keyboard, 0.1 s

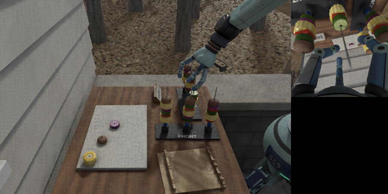R 176 476 813, -52 85 -8, -53 -40 -74, 53, tips 0 -8 146, 50 29 146, -33 19 147. Base. Camera 656, -1 57 82, 100 1 0

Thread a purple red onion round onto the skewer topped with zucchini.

> a24 r10 s5 q1 x1
